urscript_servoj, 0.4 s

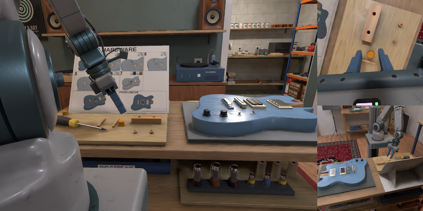R joints -34 26 -27 127 -25 26 100, 477 11 939, 15 -37 -92, -93 -37 0, 36. Torso joints 546. Camera -96 -152 1134, 95 7 -31, 7 -100 -2
servoj([-0.5962, 0.4510, -0.4728, 2.2235, -0.4366, 0.4545, 1.7522])
rq_move(171)
set_torso([0.546])

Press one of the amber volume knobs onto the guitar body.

servoj([-0.5898, 0.4558, -0.4643, 2.2285, -0.4500, 0.4353, 1.7260])
